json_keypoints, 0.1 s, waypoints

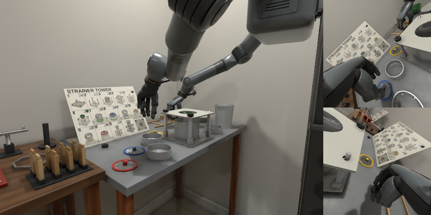R 602 -191 74, 0 -2 -100, 58 81 -1, 23, tips 17 28 123, 25 67 124, 6 67 124, -13 40 59. L 470 196 165, -2 2 -100, -94 35 2, 38, tips 17 -19 124, 26 -74 124, 6 -74 124, -13 -40 66. Base. Camera -35 775 312, 60 -79 -15, -80 -61 0
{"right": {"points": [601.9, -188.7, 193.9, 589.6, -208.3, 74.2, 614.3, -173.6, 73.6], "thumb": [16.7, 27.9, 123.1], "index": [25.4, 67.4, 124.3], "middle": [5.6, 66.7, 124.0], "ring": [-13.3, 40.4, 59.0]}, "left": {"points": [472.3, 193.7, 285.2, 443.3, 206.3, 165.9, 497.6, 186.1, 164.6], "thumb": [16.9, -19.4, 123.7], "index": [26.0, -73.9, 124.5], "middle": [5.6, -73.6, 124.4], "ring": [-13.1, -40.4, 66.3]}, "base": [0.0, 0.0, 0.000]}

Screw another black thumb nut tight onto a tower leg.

{"right": {"points": [586.7, -174.3, 257.8, 581.8, -189.2, 138.0, 590.6, -162.5, 137.6], "thumb": [17.8, 38.6, 121.0], "index": [25.4, 62.0, 123.3], "middle": [5.6, 61.2, 122.6], "ring": [-13.4, 42.7, 56.3]}, "left": {"points": [472.1, 193.3, 285.2, 442.8, 206.1, 165.9, 497.7, 185.6, 164.6], "thumb": [16.7, -19.2, 123.9], "index": [25.9, -74.3, 124.8], "middle": [5.6, -73.5, 124.3], "ring": [-13.3, -40.7, 66.2]}, "base": [-0.2, 0.0, 0.001]}
